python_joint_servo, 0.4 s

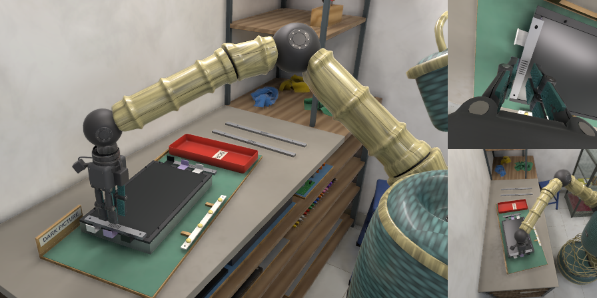R joints 130 0 49 80 -39 -67 41, 771 163 107, 0 1 -100, 22 -98 -1, 26. Torso joints 434. Camera 29 712 741, 52 -72 -46, -80 -59 1
arm.servo_j([2.268, -0.004, 0.857, 1.398, -0.675, -1.164, 0.721])
arm.gripper.move(0.026)
torso.move(0.434)

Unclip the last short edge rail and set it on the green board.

arm.servo_j([2.250, -0.011, 0.837, 1.413, -0.683, -1.125, 0.726])
